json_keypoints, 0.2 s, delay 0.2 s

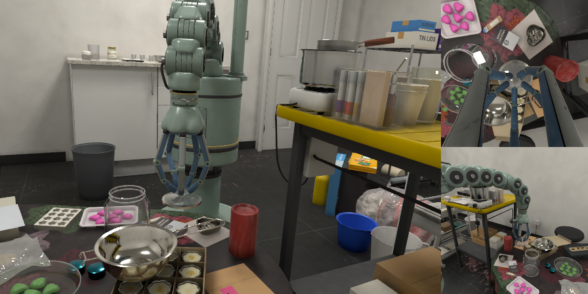R 614 209 173, 0 -1 -100, 47 88 -1, 26, tips 0 -16 191, 17 -6 191, 13 17 191, -12 17 191, -16 -5 191. Camera 1292 551 476, -91 -33 -26, -36 93 5
{"arm": {"points": [614.5, 209.8, 292.6, 603.4, 188.6, 172.7, 625.1, 229.3, 172.4], "thumb": [0.0, -16.0, 190.5], "index": [17.4, -5.6, 190.9], "middle": [12.5, 17.2, 191.0], "ring": [-12.0, 16.5, 191.0], "little": [-16.4, -5.3, 190.9]}}

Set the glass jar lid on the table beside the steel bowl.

{"arm": {"points": [612.5, 210.9, 196.2, 605.2, 196.8, 76.2, 619.9, 224.5, 76.2], "thumb": [0.0, 0.2, 184.2], "index": [-4.6, 3.3, 181.0], "middle": [-3.5, -3.8, 180.1], "ring": [2.4, -2.9, 181.5], "little": [4.0, 2.6, 181.9]}}
